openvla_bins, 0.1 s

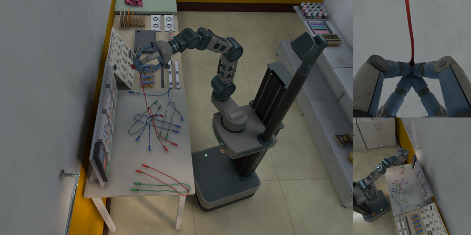R -163 -218 1086, -84 48 -24, 32 10 -94, 5, tips 0 -15 155, 13 0 155, 0 8 152, -8 0 152. Base. Camera 2189, 4 -61 -79

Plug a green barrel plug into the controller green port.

132 120 116 124 124 131 0 128 128 128 128 128 128 128 128 128 128 128 128 128 128 128
